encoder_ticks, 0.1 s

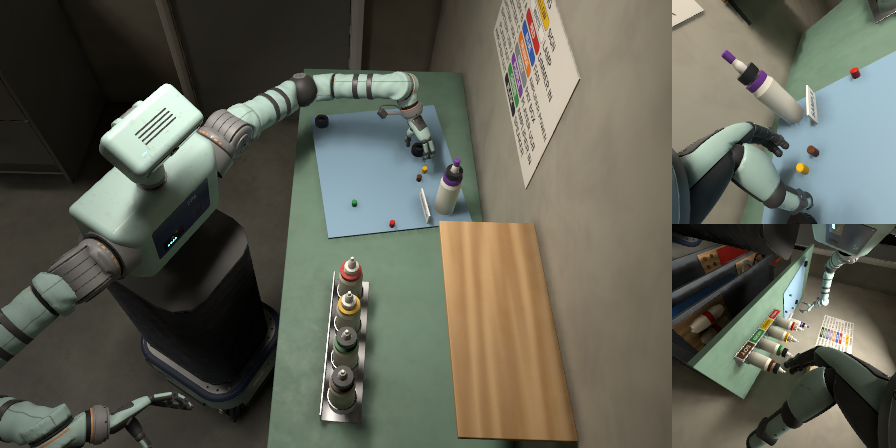R joints -30 78 53 122 146 -59 -95, 405 -376 248, 84 9 -53, -11 99 0, 81, tips 13 -10 103, 18 89 104, 3 90 105. L joints 3 75 22 74 118 -83 -14, 435 621 89, 0 -1 -100, -97 26 -1, 58, tips 12 -4 105, 21 -75 105, 5 -74 105. Torso joints 204. Base. Camera 792 -420 1306, -29 47 -83, 85 53 0
1704,2939,2651,3434,3715,1378,971,81,13,-10,103,18,89,104,3,90,105,2087,2905,2299,2887,3385,1108,1887,58,12,-4,105,21,-75,105,5,-74,105,204,0,0,2048

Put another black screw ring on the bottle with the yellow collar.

1704,2939,2650,3434,3714,1378,971,81,13,-10,103,18,89,104,3,90,105,2105,2895,2300,2787,3367,1114,1839,58,12,-4,105,20,-74,105,5,-73,106,204,0,0,2048
